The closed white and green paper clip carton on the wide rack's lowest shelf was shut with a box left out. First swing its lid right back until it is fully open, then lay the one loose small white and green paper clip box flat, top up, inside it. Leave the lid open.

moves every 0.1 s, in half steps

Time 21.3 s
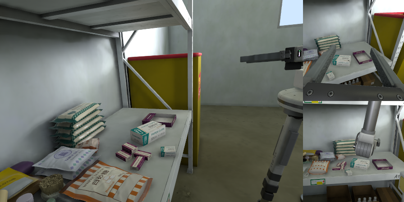C514 R579507397423507563564510577080e642419374

hold
R500504500
R500518500e500518500
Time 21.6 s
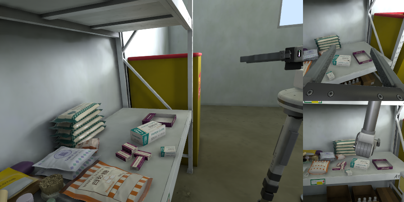C514 R579507397423507563564510577080e642420374

R500534500e500534500
R500550500e498550498
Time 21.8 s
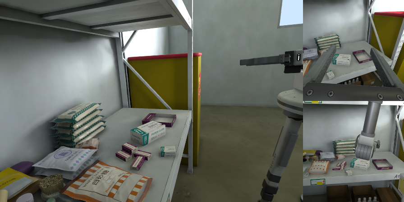C514 R579510397423507563564510577080e642423374

R500554500e495552495
R500554500e495552495
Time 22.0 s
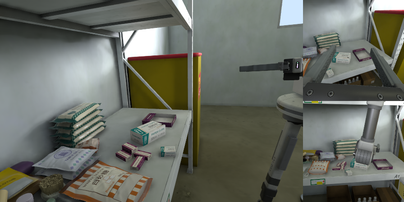C514 R579516397423507563564510577080e642428373

R500546500e500546500
R500544500e502544500
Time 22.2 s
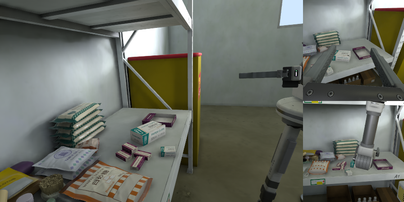C514 R579520397423507563563510577080e641433373

R500544500e502544500
R500544500e502544502
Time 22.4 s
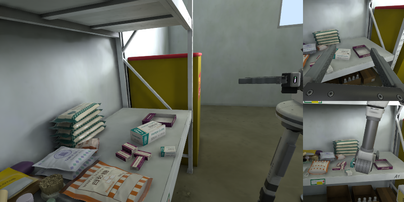C514 R579525397423507563564510577080e642437373

R500532500e506534510
Re506518510
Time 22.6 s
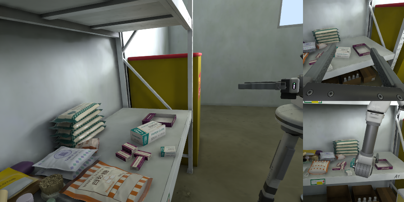C514 R579529397423507563563510577080e642441374

hold
hold
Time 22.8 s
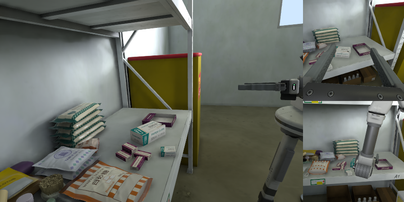C514 R579529397423507563563510577080e643442375

hold
hold
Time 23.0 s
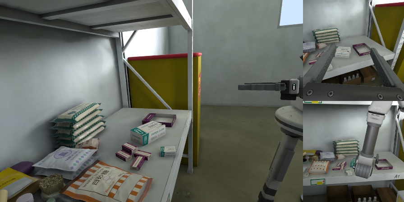C514 R579529397423507563563510577080e642442374

hold
R471530520492500488496
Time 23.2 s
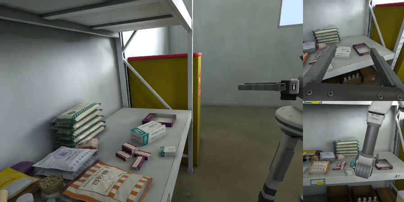C514 R579529397423508563563510577078e642442374

R442560541483500476500
R421574554477500466500
